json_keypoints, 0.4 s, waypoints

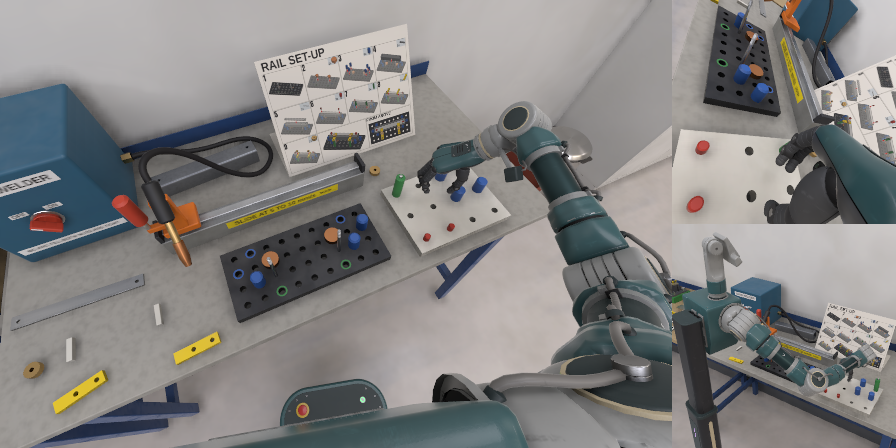R 535 -330 99, 0 -1 -100, 31 95 0, 40, tips 15 19 124, 24 74 125, 6 74 125, -10 40 66, -22 39 59. Base. Head -9 59. Camera 120 -15 701, 50 -7 -86, -15 -99 0
{"arm": {"points": [534.6, -329.1, 218.8, 525.4, -358.3, 98.9, 543.9, -301.2, 98.7], "thumb": [14.7, 19.2, 124.4], "index": [23.6, 74.4, 125.2], "middle": [6.3, 74.2, 125.3], "ring": [-9.9, 40.3, 66.0], "little": [-21.5, 39.3, 59.4]}, "base": [0.0, 0.0, 0.000], "head": [-0.150, 1.035]}

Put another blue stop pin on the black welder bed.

{"arm": {"points": [548.8, -401.3, 203.8, 539.8, -431.5, 84.1, 558.0, -373.9, 83.5], "thumb": [14.8, 18.8, 124.4], "index": [23.5, 74.9, 125.2], "middle": [6.3, 74.3, 125.2], "ring": [-9.9, 40.7, 66.2], "little": [-20.9, 39.6, 58.5]}, "base": [-0.5, 0.4, 0.000]}
